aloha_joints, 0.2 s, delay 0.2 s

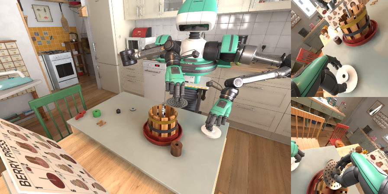R joints 89 29 -74 105 60 -80 49, 502 21 318, 1 0 -100, 90 43 1, 16, tips 15 30 124, 24 61 126, 6 61 125, -11 43 56, -22 42 51. L joints 68 77 -82 134 46 -53 49, 408 189 156, 0 0 -100, -94 35 0, 51, tips 15 -14 124, 24 -80 125, 6 -81 125, -10 -41 66, -21 -39 59. Torso joints 280. Base. Camera 1035 132 595, -80 -39 -45, -43 90 -3
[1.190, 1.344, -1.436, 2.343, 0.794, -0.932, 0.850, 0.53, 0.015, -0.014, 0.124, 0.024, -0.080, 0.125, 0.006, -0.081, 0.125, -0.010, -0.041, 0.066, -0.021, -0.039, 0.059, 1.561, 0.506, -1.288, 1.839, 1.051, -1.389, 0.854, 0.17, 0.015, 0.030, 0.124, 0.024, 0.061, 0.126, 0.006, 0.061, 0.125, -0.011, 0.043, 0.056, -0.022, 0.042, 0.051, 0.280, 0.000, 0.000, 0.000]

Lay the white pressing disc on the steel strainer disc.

[1.194, 1.347, -1.434, 2.346, 0.800, -0.934, 0.848, 0.54, 0.015, -0.014, 0.124, 0.024, -0.080, 0.125, 0.006, -0.081, 0.125, -0.010, -0.041, 0.066, -0.021, -0.039, 0.059, 1.546, 0.670, -1.253, 1.903, 1.117, -1.360, 0.758, 0.02, 0.016, 0.036, 0.122, 0.023, 0.057, 0.125, 0.006, 0.060, 0.125, -0.011, 0.042, 0.059, -0.021, 0.040, 0.054, 0.278, 0.000, 0.000, 0.000]
